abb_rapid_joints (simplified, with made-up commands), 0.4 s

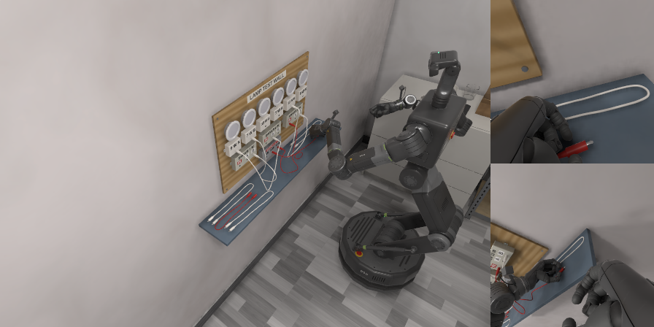R joints -28 34 23 130 99 -51 47, 315 -208 1010, 8 100 -6, 94 -9 -33, 9, tips 18 30 107, 18 64 108, 7 43 74, -10 41 66, -22 39 60. L joints 50 23 -61 91 27 -63 76, 552 12 882, 5 -42 -91, -99 -13 1, 9, tips 18 -30 107, 18 -64 107, 7 -44 74, -10 -40 66, -21 -39 59. Torso joints 337. Base. Camera -178 1490 2149, 50 -54 -68, -77 -64 -5
T_ROB_R: MoveAbsJ [-28.2,34.5,22.7,129.9,99.0,-51.3,47.0], v10, fine, tool0;
T_ROB_R: g_MoveTo 8.8;
T_ROB_R: Set_thumb [17.7,29.9,106.7];
T_ROB_R: Set_index [17.6,64.2,107.9];
T_ROB_R: Set_middle [6.6,43.2,74.3];
T_ROB_R: Set_ring [-9.7,40.5,65.6];
T_ROB_R: Set_little [-21.7,38.9,59.5];
T_ROB_L: MoveAbsJ [49.5,22.6,-61.1,90.7,26.9,-62.9,75.8], v10, fine, tool0;
T_ROB_L: g_MoveTo 8.7;
T_ROB_L: Set_thumb [17.7,-30.1,106.8];
T_ROB_L: Set_index [17.9,-64.1,107.3];
T_ROB_L: Set_middle [6.6,-43.5,74.4];
T_ROB_L: Set_ring [-9.7,-40.2,65.9];
T_ROB_L: Set_little [-21.3,-38.8,59.4];
Set_torso [337.0];
Set_base [0.0,0.0,0.0];

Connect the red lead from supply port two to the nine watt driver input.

T_ROB_R: g_MoveTo 8.6;
T_ROB_R: Set_thumb [17.8,30.4,106.2];
T_ROB_R: Set_index [17.7,64.2,108.0];
T_ROB_R: Set_middle [6.6,43.2,73.5];
T_ROB_R: Set_ring [-9.7,40.5,64.9];
T_ROB_R: Set_little [-21.4,38.9,59.1];
T_ROB_L: MoveAbsJ [48.6,22.4,-61.3,90.0,25.9,-61.7,75.9], v30, fine, tool0;
T_ROB_L: g_MoveTo 7.4;
T_ROB_L: Set_thumb [17.4,-32.4,106.5];
T_ROB_L: Set_index [17.9,-62.1,107.8];
T_ROB_L: Set_middle [6.6,-43.6,74.5];
T_ROB_L: Set_ring [-9.7,-40.1,65.9];
T_ROB_L: Set_little [-20.7,-39.2,59.1];
Set_base [-0.1,0.0,0.0];
